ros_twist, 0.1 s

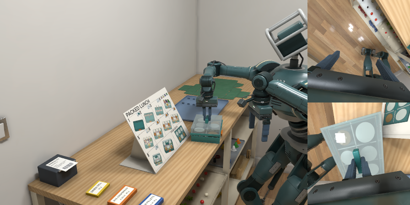R 413 -133 95, -4 3 -100, 93 -36 -4, 15. L 337 327 220, 0 0 -100, 0 -100 0, 110. Base. Camera 841 1389 751, -8 -94 -34, -99 10 -3

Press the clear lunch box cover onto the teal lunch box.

right_twist: {linear: {x: -0.008, y: 0.005, z: -0.013}, angular: {x: 0.00, y: 0.00, z: 0.00}}
right_gripper: {position: 0.000}
left_twist: {linear: {x: 0.000, y: 0.000, z: 0.000}, angular: {x: 0.00, y: 0.00, z: 0.00}}
left_gripper: {position: 0.110}
cmd_vel: {linear: {x: 0.000, y: 0.000}, angular: {z: 0.00}}
